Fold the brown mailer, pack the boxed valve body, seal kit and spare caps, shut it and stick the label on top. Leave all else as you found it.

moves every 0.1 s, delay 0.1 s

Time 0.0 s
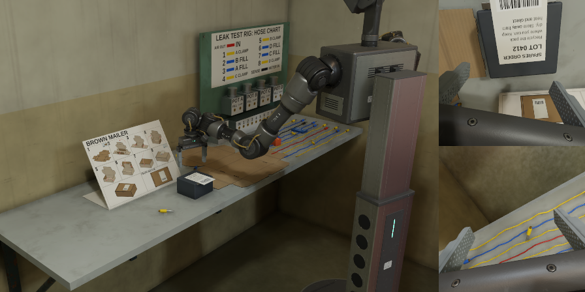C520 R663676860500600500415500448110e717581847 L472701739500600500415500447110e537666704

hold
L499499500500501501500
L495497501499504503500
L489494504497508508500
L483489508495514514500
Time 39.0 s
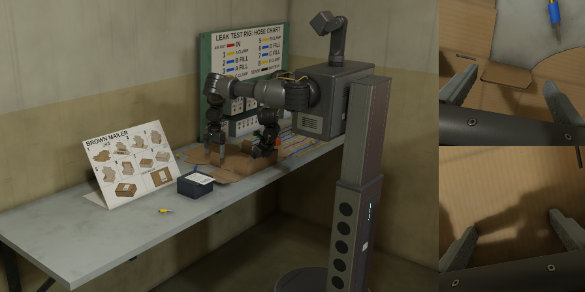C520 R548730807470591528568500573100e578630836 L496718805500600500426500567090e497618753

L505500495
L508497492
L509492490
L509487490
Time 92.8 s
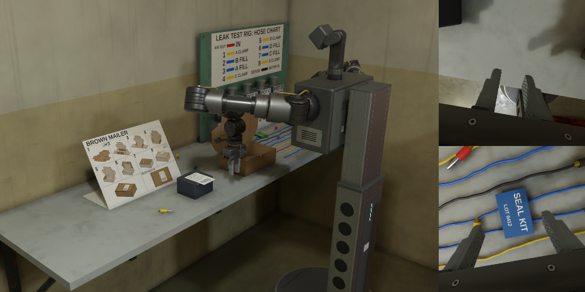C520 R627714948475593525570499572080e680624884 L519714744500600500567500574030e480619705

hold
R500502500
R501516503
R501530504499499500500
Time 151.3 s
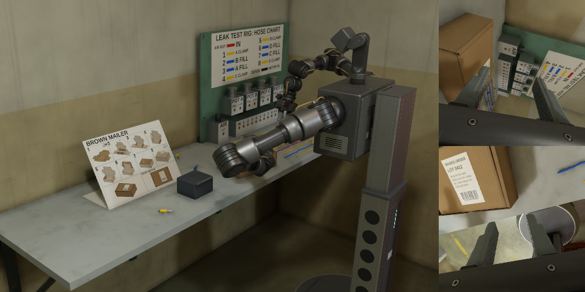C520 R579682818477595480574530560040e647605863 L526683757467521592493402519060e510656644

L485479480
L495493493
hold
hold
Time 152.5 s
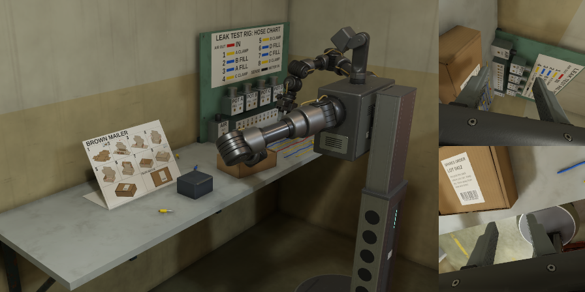C520 R579682818477595480574531560040e647605863 L519674749468521592493402519060e513642630

hold
hold
hold
hold
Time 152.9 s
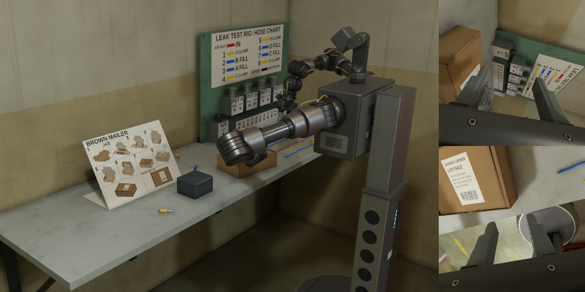C520 R579682818477595480574531560040e647605863 L519674748468521592493402519060e513642630

hold
hold
hold
hold
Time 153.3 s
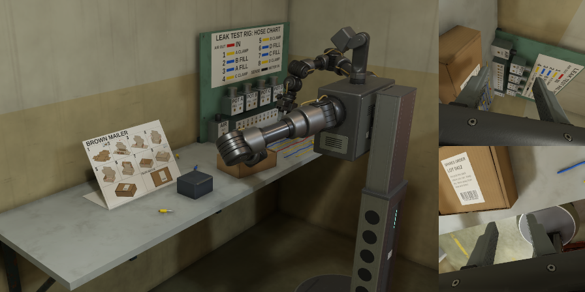C520 R579682818477595480574531560040e647605863 L519674749468521592493402519060e513642630

done
